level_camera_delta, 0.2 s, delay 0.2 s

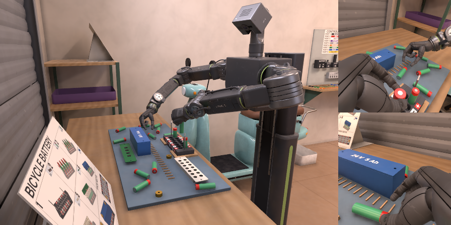R -109 405 1215, 23 76 -61, -86 -14 -50, 14, tips 13 21 105, 13 58 106, 5 36 62, -8 33 56, -18 33 50. L 51 310 1037, 17 65 75, 98 0 -22, 7, tips 12 -26 105, 13 -52 106, 6 -38 53, -8 -36 48, -18 -35 43. Base. Camera 461, 0 26 97, 100 1 0

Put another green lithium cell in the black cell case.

R501500498500500500501t500500500i500500500m500500500r500500500l501500499 L501500499500500500493t501492498i501509498m500500500r500500500l501501501 B500500500
